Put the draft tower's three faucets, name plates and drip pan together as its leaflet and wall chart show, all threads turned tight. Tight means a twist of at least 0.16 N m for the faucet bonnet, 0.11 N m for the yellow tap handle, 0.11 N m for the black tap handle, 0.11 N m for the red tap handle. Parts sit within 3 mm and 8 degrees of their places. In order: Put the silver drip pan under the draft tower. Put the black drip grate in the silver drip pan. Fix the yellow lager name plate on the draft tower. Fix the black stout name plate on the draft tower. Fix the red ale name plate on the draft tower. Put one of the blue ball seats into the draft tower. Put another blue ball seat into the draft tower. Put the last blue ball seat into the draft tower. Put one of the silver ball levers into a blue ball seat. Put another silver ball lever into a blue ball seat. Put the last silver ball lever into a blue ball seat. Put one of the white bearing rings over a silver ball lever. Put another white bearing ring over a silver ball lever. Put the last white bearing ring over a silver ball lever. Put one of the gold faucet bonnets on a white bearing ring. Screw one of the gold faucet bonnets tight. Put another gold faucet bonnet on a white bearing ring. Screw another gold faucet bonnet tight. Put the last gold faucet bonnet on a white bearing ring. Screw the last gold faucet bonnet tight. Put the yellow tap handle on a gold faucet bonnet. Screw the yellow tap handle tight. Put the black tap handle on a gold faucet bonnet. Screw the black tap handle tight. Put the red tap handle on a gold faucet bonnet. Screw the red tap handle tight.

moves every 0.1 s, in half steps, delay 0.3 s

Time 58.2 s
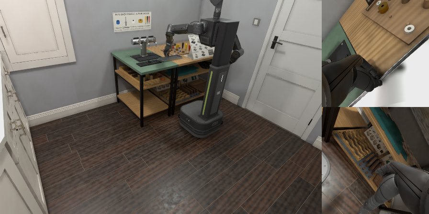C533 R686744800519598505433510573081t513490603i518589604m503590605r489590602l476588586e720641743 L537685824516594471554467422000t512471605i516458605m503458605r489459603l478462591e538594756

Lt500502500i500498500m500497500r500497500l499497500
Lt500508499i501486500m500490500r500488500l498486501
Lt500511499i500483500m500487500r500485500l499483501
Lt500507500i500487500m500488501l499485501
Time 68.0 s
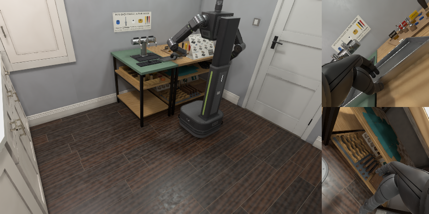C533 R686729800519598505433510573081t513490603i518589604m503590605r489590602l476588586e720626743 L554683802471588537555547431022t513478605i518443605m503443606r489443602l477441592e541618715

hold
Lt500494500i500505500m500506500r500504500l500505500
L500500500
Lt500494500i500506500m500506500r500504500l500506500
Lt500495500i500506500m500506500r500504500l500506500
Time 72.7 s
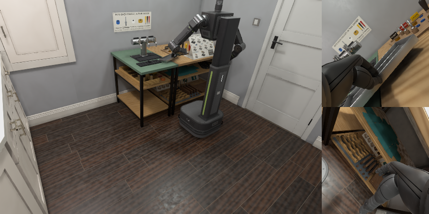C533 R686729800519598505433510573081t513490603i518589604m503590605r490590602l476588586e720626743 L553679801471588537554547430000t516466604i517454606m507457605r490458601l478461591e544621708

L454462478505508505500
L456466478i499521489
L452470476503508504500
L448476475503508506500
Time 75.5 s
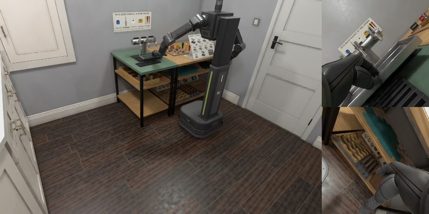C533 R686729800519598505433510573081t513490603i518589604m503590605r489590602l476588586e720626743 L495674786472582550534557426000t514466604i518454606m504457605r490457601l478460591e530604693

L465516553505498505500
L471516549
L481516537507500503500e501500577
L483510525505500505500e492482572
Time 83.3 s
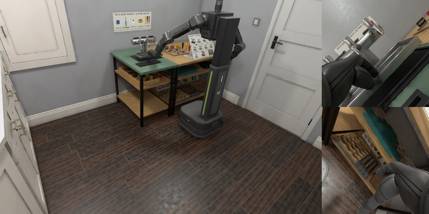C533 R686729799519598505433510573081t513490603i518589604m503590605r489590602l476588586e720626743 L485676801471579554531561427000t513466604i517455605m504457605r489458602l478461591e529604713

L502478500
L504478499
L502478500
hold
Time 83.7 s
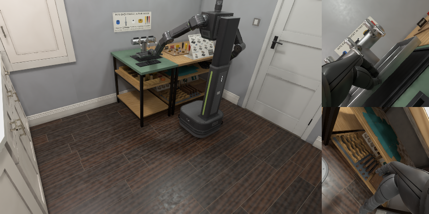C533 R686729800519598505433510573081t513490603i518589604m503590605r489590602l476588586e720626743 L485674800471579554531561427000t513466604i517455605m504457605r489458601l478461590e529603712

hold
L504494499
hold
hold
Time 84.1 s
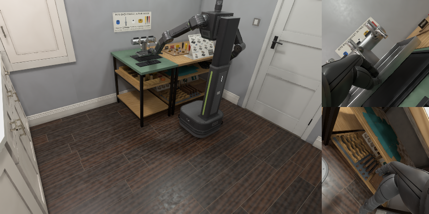C533 R686729800519598505433510573081t513490603i518589604m503590605r489590602l476588586e720626743 L485672801471579554531561427000t513466604i517455605m504457605r489458601l478461590e528602710

hold
L502516498500502500500
L502518498
hold
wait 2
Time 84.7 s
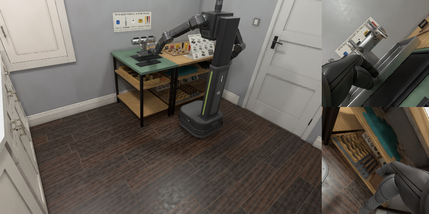C533 R686729799519598505433510573081t513490603i518589604m503590605r489590602l476588586e720626743 L485673801471579554531561427000t513466604i517455605m504457605r489458601l478461590e528603712

hold
L502490500
L502484500
L502480500
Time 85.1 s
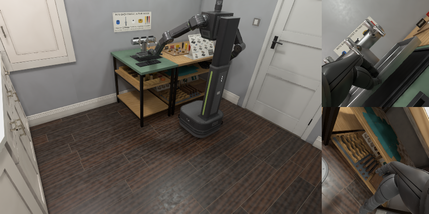C533 R686729800519598505433510573081t513490603i518589604m503590605r489590602l476588586e720626743 L485674800472580554531560427000t513466604i517455605m504457605r489458601l478461590e529603712

L504478497
L504478497
L502478498
hold
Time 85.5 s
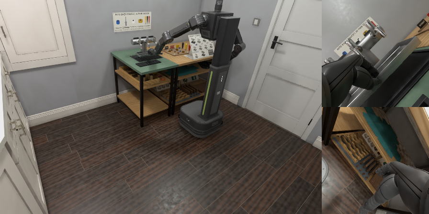C533 R686729800519598505433510573081t513490603i518589604m503590605r489590602l476588586e720626743 L485673801472580554531560427000t513466604i517455605m504457605r489458601l478461590e528602711

hold
L504494499
hold
hold
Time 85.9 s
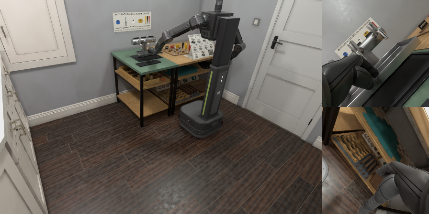C533 R686729800519598505433510573081t513490603i518589604m503590605r489590602l476588586e720626743 L485670800472580553531560427000t513466604i517455605m504457605r489458601l478461590e527601709

hold
R502502500
R502506500e500506498 L502494498e495498497
R502510500e500512498 Le495502495
R502518500e500520498 Le492506489
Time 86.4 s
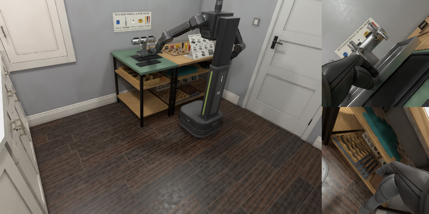C533 R686729800519598505433510573081t513490603i518589604m503590605r489590602l476588586e720626743 L485670801472580554531560427000t513466604i517455605m504457605r489458601l478461590e527600709

R502524498e500526500 Le492512485
R502532498e500532500 Le491514481
R502536500e500538500 L502494500e491518479
R502542500e500544500 Le489520477
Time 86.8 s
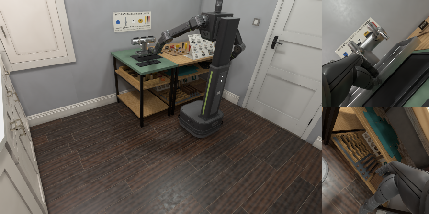C533 R686732800519598505433510573081t513490603i518589604m503590605r489590602l476588586e720628743 L485670800472580553531560427000t513466604i517455605m504457605r489458601l478461590e526601708

R500546500e500548500 Lt497472485r501504498l500501500e488522475
R500550500e500552500 Le488522475
R502552500e500552500 Le488522475
R502554500e500554500 Le491522477
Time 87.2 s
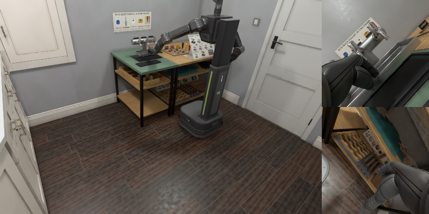C533 R686738799519598505433510573081t513490603i518589604m503590605r489590602l476588586e720634743 L485670800471580553531560427000t513466604i517455605m504457605r489458601l478461590e525603705

R502554500e500554500 Le491524479
R502554500e500554500 Le491522479
R502554500e500554500 L504494499502502502500e491522481
R502550500e502552500 Le492522483
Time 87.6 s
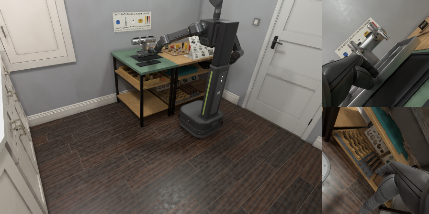C533 R686748800519598505433510573081t513490603i518589604m503590605r489590602l476588586e720645743 L485670800471580553531560427000t513466604i517455605m504457605r490458601l478461591e523608700

R502548500e502548500 L504496499e494520485
R502542500e502544500 Le494518487
R502538498e500538500 Le496516488
R502532500e500532500 Le497514490
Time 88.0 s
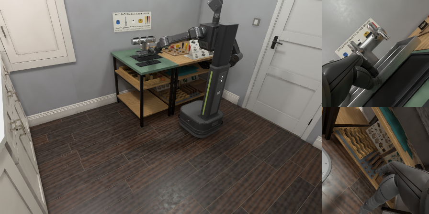C533 R686756800519598505433510573081t513490603i518589604m503590605r489590602l476588586e720652743 L485670800472579554530561427000t513466604i517455605m504457605r490458601l478461591e522611698

R502526500e498526500
R500520500e498520500 L502496500
hold
hold
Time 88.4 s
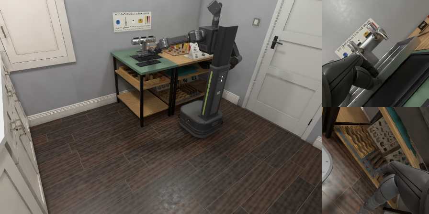C533 R686763799519598505433510573081t513490603i518589604m503590605r489590602l476588586e720660743 L485670800472579554530561427000t513466604i517455605m504457605r490458601l478461591e521614696

R502502500
hold
Ll502501500
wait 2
L504508499500500500500
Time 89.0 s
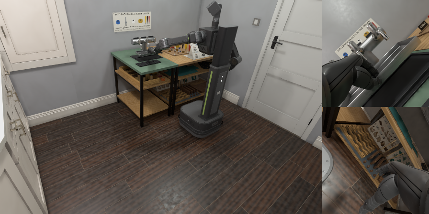C533 R686764799519598505433510573081t513490603i518589604m503590605r489590602l476588586e720661743 L485670800472579554530561427000t513466604i517455605m504457605r490458601l478461591e520615696

L504520501
L504528501498500498500
L504532501498500498500
L504530501498502498500
L504530499498502498500l500501499
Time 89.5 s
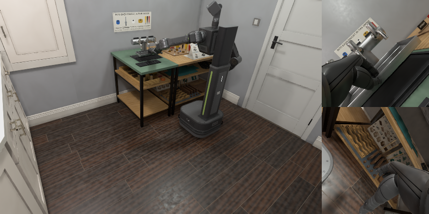C533 R686764800519598505433510573081t513490603i518589604m503590605r489590602l476588586e720661743 L485672801472580554530560426000t513466604i517455605m504457605r490458601l479461591e521616696

L502520500
hold
hold
hold
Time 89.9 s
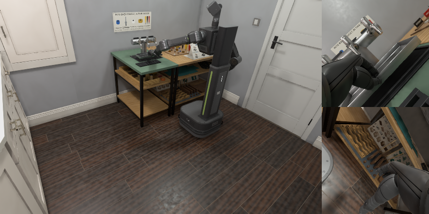C533 R686764800519598505433510573081t513490603i518589604m503590605r490590602l476588586e720661743 L485678801474581552531558425000t513466604i517455605m504457605r490458601l479461591e521619698

hold
L502502500505500503500
L502510498507502507500
L502514498
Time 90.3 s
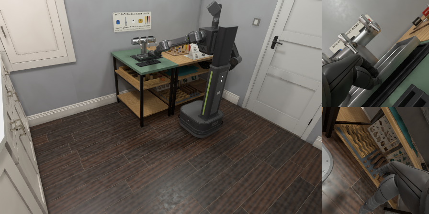C533 R686764800519598505433510573081t513490603i518589604m503590605r489590602l476588586e720661743 L485679801474582552531558425000t513466604i517455605m504457605r490458601l478461590e521620699

L502512498
L504508497
L504506497
L506504497
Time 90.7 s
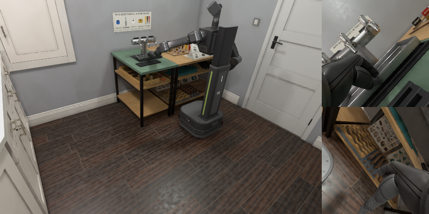C533 R686764800519598505433510573081t513490603i518589604m503590605r489590602l476588586e720661743 L485681801473580554529560426000t513466604i517455605m504457605r490458601l478461590e522623699

L505502495500500500500
L507500493
L507498491
L505498495496500499500
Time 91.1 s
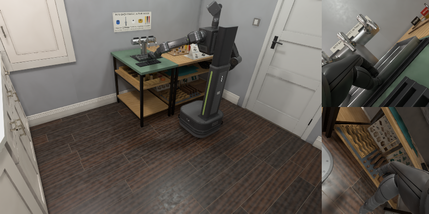C533 R686764800519598505433510573081t513490603i518589604m503590605r489590602l476588586e720661743 L485683801473579554529561426000t513466604i517455605m504457605r490458601l478461590e523624699

L502498500493500495500
L502498502489500493500
L500498502489500491500
hold
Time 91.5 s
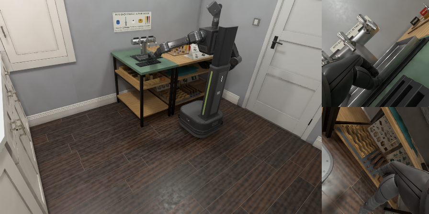C533 R686764800519598505433510573081t513490603i518589604m503590605r490590602l476588586e720661743 L486683800473580553529560425000t513466604i517454605m504457605r490458601l478461590e523624698

hold
hold
hold
L502500500500500500500t497479490i499516493m500507496r500503499l500501500
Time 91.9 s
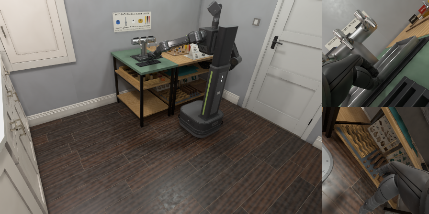C533 R686764800519598505433510573081t513490603i518589604m503590605r490590602l476588586e720661743 L486683800477584548532553422000t513465604i517454605m504457605r490458601l478461590e522621700

Lt499493498i500506498m500502499r500501500l500501500
Lt500501500i499500500m500499500r500499500l500499500
Li499499500m500499500l499498500
Lt499502500i499499499m500499499r500498499l500499500
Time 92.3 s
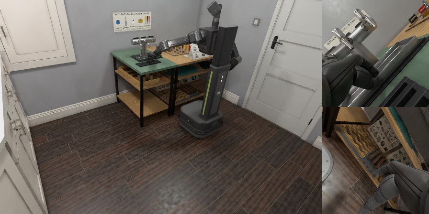C533 R686764800519598505433510573081t513490603i518589604m503590605r489590602l476588586e720661743 L485683800478585548532553421000t514466604i519453606m505456605r489458602l478461591e521621700

Lt499503500i500499499m500498499r500498499l499498500
Lt499508500i500496499m500494499r500496499l499493500
Lt499513500i500492499m500489499r500490500l499485501
Lt499515501m499491500r500490501l499488501
Lt499516502i500497500m499496500l500491501
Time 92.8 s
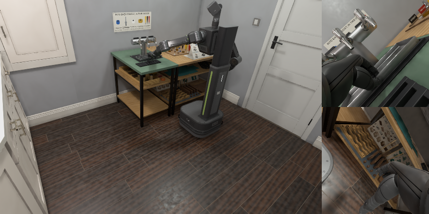C533 R686764800519598505433510573081t513490603i518589604m503590605r489590602l476588586e720661743 L486684800477585548532553421001t514466603i517450606m505453605r489455601l478459591e521621700

Lt499515503l500495500
Lt500504501
Lt500500501
L502498500
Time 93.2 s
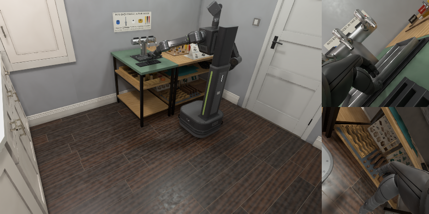C533 R686764799519598505433510573081t513490603i518589604m503590605r490590602l476588586e720661743 L486683800477585548532553421021t513477604i517443605m504444605r489445602l477446592e521621700

Lt500498500
L500496502
L500490502t500498500
L504474499t500498500
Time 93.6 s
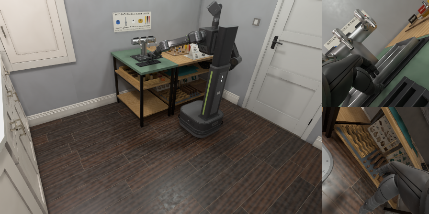C533 R686764799519598505433510573081t513490603i518589604m503590605r489590602l476588586e720661743 L486683800477585548532553421023t513480605i517444605m504444605r489444602l477442592e521621700

L509456491
L520448473
L532450457
L539462448
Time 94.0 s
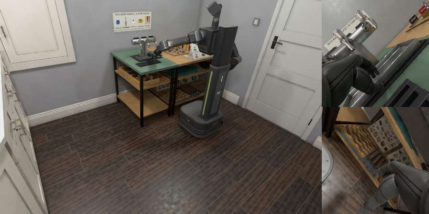C533 R686764800519598505433510573081t513490603i518589604m503590605r489590602l476588586e720661743 L486681800478585548532553421021t513478605i517444605m504444605r489444602l477442592e521620700

L537472450
L527484464
hold
hold
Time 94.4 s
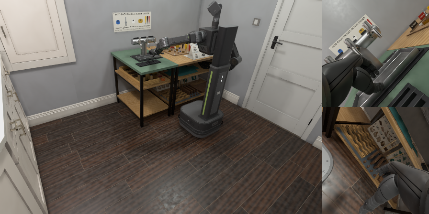C533 R686764799519598505433510573081t513490603i518589604m503590605r489590602l476588586e720661743 L491673792477585548532553422021t513477605i517444605m504444605r490444602l477442592e521611690

hold
hold
Lt500501500i500499501
Lt500507501i500491502m500506497r500504498l500501500
Lt500519502i498479502m501515482r501515488l503511496
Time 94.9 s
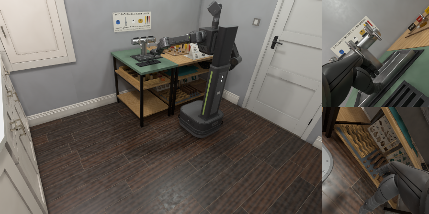C533 R686764800519598505433510573081t513490603i518589604m503590605r489590602l476588586e720661743 L493672790477585548532553421021t513477605i517444605m504444605r490444602l477442592e521611687

Lt500528500i496472499m501517469r502523470l506522483
Lt500525497i497477496m500510467r502517462l505523468
Lt500516497i497487497m501505477r501505471l504511467
Li498495498m501501489l501503479
Lm500501495r500500496
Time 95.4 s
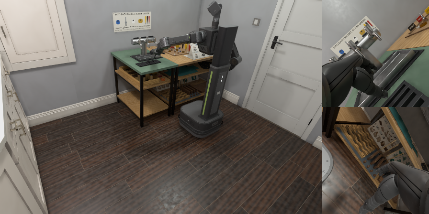C533 R686764799519598505433510573081t513490603i518589604m503590605r489590602l476588586e720661743 L493672790477585548532553421046t513499606i515420607m504461580r491465580l480461581e521611687

Lm500500498r500501497l500500498
L508494499499502504500t500495501i500504500r500500497l499500497
L519486493497508510500t500489501i500509500
L535474489496514517500t500485501i500510500l500500498
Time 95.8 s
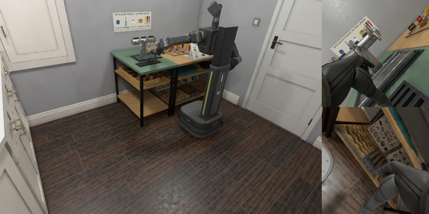C533 R686764799519598505433510573081t513490603i518589604m503590605r489590602l476588586e720661743 L493672790477585548532553421059t513511603i513414605m505463563r492467558l483468553e521611687

L548464483495520523500t500487500i500507499
L558458480494526527500t500488500i500508499
L564454479494528531500t500487500i500511500
L566452479492530531500t500489500i500512500
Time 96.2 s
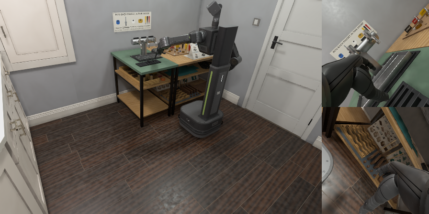C533 R686764800519598505433510573081t513490603i518589604m503590605r489590602l476588586e720661743 L496670789475584548525553419041t513498605i513425606m505463563r492466556l482468551e522609686

L565452477493530533500t500492499m500500499r500500499l500500499
L566452479493530533500t500502500i500501500m500500499
L564454479494530531500t500499500i500501500m500500501
L560456481494528529500t500491499i501512498m500500499
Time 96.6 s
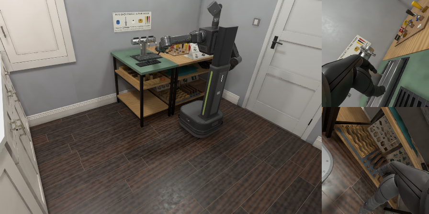C533 R686764799519598505433510573081t513490603i518589604m503590605r489590602l476588586e720661743 L508661785466580549499552414019t513483604i513438605m505463562r492466556l482468550e524605677

L554462482495524525500t500499500i500501500m500500501r500500501
L546466485495520523500t500501500l500500501
L538472486497518519500m500500501
L527478490496514513500
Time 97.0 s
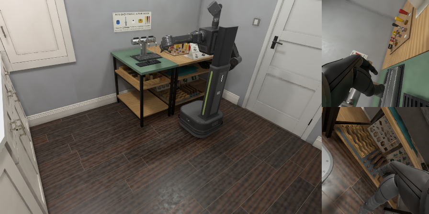C533 R686764799519598505433510573081t513490603i518589604m503590605r489590602l476588586e720661743 L516655782461576552478547414013t513479604i513444605m505463562r492466555l482468550e526603672

L515488494
hold
hold
hold
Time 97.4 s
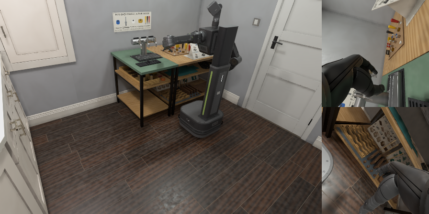C533 R686764799519598505433510573081t513490603i518589604m503590605r489590602l476588586e720661743 L522650780458573554465542416018t513482604i513439605m505463563r492466556l482468550e529602667

hold
hold
hold
L502500502
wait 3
B500503500
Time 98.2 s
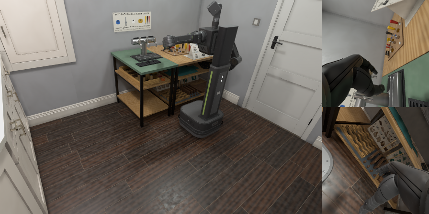C533 R686764799519598505433510573081t513490603i518589604m503590605r489590602l476588586e720661743 L523650780459574554465542416018t513482604i513439605m505463563r492466556l482468550e529602667

B500512500
B501525500
B501538500
L491504495502500500500 B501548501
B501555501
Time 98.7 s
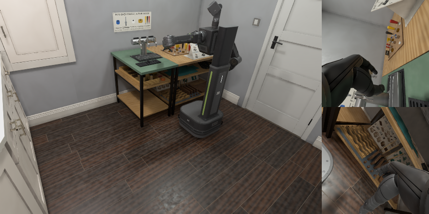C533 R684765798519598504432510573081t513490603i518589604m503590605r489590602l476588586e715661740 L521650779458574553465541416018t513482604i513439605m505463563r492466556l482468550e525602664

B501559500
B501559500
B501555500
B501549501
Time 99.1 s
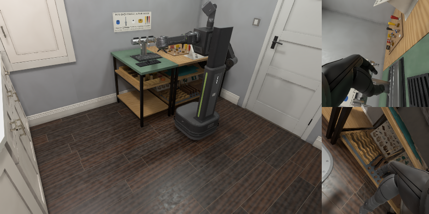C533 R668764788519598505432510573081t513490603i518589604m503590605r489590602l476588586e702661731 L505650768458573554465542416018t513482604i513439605m505463563r492466556l482468550e511602655

B501541501
B501529500
B500516500
hold
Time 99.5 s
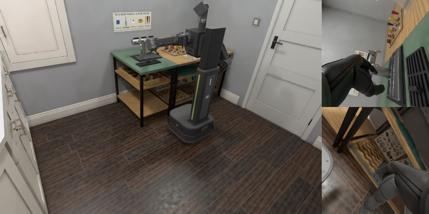C533 R646764773519598505432510573081t513490603i518589604m503590605r489590602l476588586e679661715 L483650753458573554465542416018t513482604i513439605m505463563r492466556l482468550e488602639

hold
hold
hold
hold
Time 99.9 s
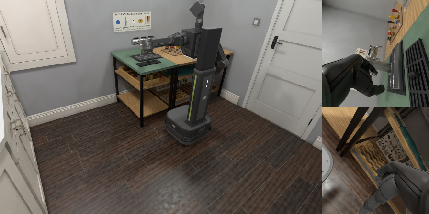C533 R641764769519598505432510573081t513490603i518589604m503590605r489590602l476588586e675661713 L478650749458573554465542416018t513482604i513439605m505463563r492466556l482468550e485602637

R500504500 L500504500
R502518500e500518500 L504516501e500518500
R502536502e500536500 L504534501e500536500
R500548500e502550500 L502548500e500550500
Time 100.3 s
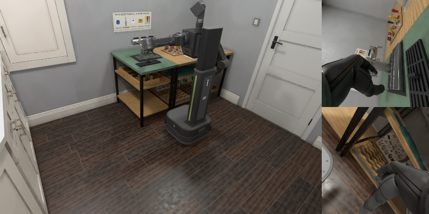C533 R642764770519598505432510573081t513490603i518589604m503590605r489590602l476588586e675661713 L478650749458573554465542416018t513482604i513439605m505463563r492466556l482468550e485602637

R500550500e502552500 L500550500e500554498
R500540500e502542500 L500540500e500544500
R502524500
L502508500
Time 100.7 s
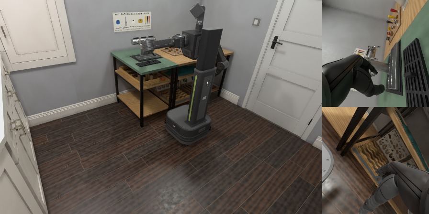C533 R642769770519598505432510573081t513490603i518589604m503590605r489590602l476588586e675666713 L478655750458573554465542416018t513482604i513439605m505463563r492466556l482468550e485607637

hold
hold
hold
L502478500499506506500
